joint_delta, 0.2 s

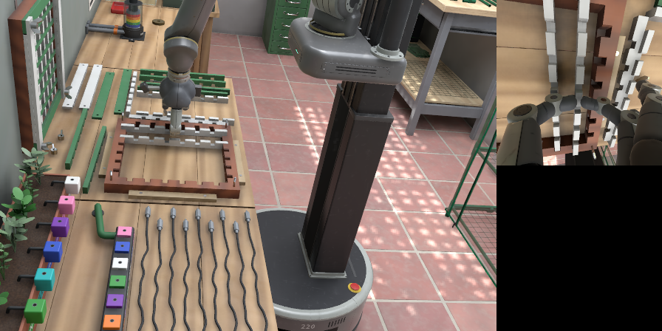R joints -32 49 -17 119 10 20 91, 485 85 822, 0 -16 -99, 1 -99 16, 5, tips 0 -16 158, 30 106 171, 0 12 160, -30 108 170. Torso joints 850. Base. Camera 512 1468 1600, -16 -83 -54, -99 10 13

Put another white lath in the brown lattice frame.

R572494554509515468466495t500502499i500500500m500496498r500506495 B500500500
